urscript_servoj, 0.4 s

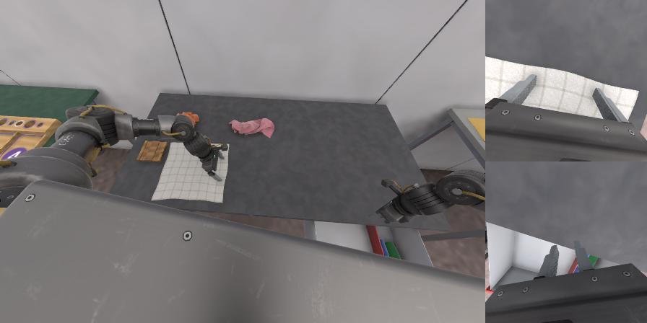R joints 69 71 -105 108 -59 -17 83, 361 -476 861, 0 0 -100, 65 -76 0, 30. L joints 61 41 -95 100 -50 -16 58, 450 194 825, 5 -34 -94, -99 -16 0, 110. Torso joints 844. Base. Head 12 60. Camera 115 14 1523, 49 10 -87, 21 -98 0
servoj([1.2103, 1.2347, -1.8292, 1.8853, -1.0279, -0.2889, 1.4469]) # right
rq_move(185) # right
servoj([1.0565, 0.7159, -1.6593, 1.7481, -0.8753, -0.2812, 1.0103]) # left
rq_move(1) # left
set_torso([0.844])
set_base([0.000, 0.000, 0.0000])
set_head([0.2098, 1.0479])

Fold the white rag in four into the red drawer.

servoj([1.2565, 1.0291, -1.8003, 1.7403, -1.1030, -0.2391, 1.2699]) # right
servoj([1.0511, 0.7128, -1.6602, 1.7374, -0.8686, -0.2806, 1.0017]) # left
set_base([0.000, 0.000, -0.0003])
